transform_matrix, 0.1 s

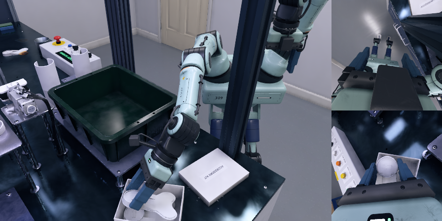R 624 -444 89, 37 -58 -73, -93 -26 -26, 58. L 297 -18 296, 0 0 -100, 0 -100 0, 94. Camera 1037 -353 679, -80 -1 -60, -1 100 -1
right matrix: 0.042 -0.929 0.367 0.624 -0.771 -0.264 -0.579 -0.444 0.635 -0.259 -0.728 0.089; gripper: 0.058
left matrix: 1.000 0.000 0.000 0.297 0.000 -1.000 0.000 -0.018 0.000 0.000 -1.000 0.296; gripper: 0.094

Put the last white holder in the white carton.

right matrix: 0.044 -0.928 0.371 0.625 -0.773 -0.267 -0.576 -0.444 0.633 -0.262 -0.729 0.061; gripper: 0.040
